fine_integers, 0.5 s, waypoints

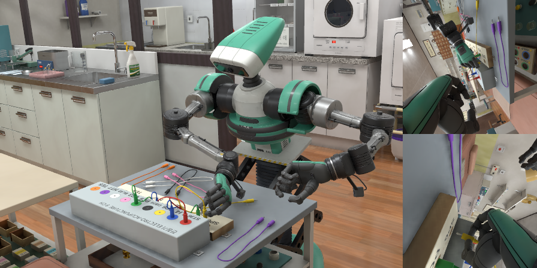R 656 200 69, 87 -28 -40, 34 94 8, 0, tips 19 36 107, 19 57 108, 6 45 62, -10 43 56, -22 42 51. L 619 449 165, 88 -23 -42, 25 97 0, 11, tips 17 -28 106, 17 -66 107, 7 -44 74, -10 -41 66, -21 -39 60. Base. Camera 1573 1043 676, -71 -64 -28, -66 75 -5
65631,20036,6920,3973,19505,-1468,6,1885,3569,10660,1880,5681,10796,633,4470,6249,-981,4348,5576,-2203,4217,5078,61910,44927,16459,2568,19956,-1581,1119,1698,-2850,10609,1746,-6575,10749,667,-4362,7367,-978,-4057,6563,-2109,-3941,5951,0,0,0

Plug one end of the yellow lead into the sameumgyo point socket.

65569,20312,5560,3463,19816,-2321,0,1987,4226,10406,2002,4986,10399,634,4398,6308,-1075,4351,5485,-2155,4186,5116,61903,44927,16474,2568,19954,-1580,1132,1664,-2891,10613,1698,-6598,10711,666,-4368,7383,-983,-4055,6563,-2165,-3934,5896,1,-2,-2
